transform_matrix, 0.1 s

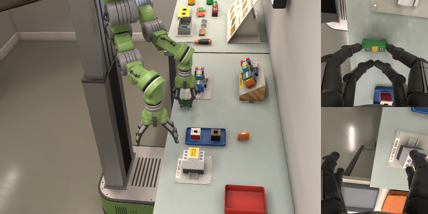R 241 -494 145, 0 0 -100, 98 19 0, 126, tips 18 -74 147, 18 74 147, -18 74 147, -18 -74 147. L 309 -128 47, 0 0 -100, 100 9 0, 45, tips 18 30 147, 18 -31 147, -18 -7 147, -18 7 147. Base. Camera 487 -1551 1142, -16 77 -62, 99 15 -7
right matrix: -0.190 0.982 -0.002 0.241 0.982 0.190 0.003 -0.494 0.003 -0.001 -1.000 0.145; gripper: 0.126; thumb: 0.018 -0.074 0.147; index: 0.018 0.074 0.147; middle: -0.018 0.074 0.147; ring: -0.018 -0.074 0.147
left matrix: -0.090 0.996 -0.005 0.309 0.996 0.090 0.001 -0.128 0.002 -0.004 -1.000 0.047; gripper: 0.045; thumb: 0.018 0.030 0.147; index: 0.018 -0.031 0.147; middle: -0.018 -0.007 0.147; ring: -0.018 0.007 0.147
base: 0.000 0.000 0.000

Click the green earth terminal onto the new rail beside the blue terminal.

right matrix: -0.190 0.982 -0.002 0.240 0.982 0.190 0.003 -0.494 0.003 -0.001 -1.000 0.145
left matrix: -0.088 0.996 -0.003 0.309 0.996 0.088 0.000 -0.128 0.000 -0.003 -1.000 0.048; gripper: 0.035; thumb: 0.018 0.025 0.147; index: 0.018 -0.025 0.147; middle: -0.018 -0.005 0.147; ring: -0.018 0.005 0.146
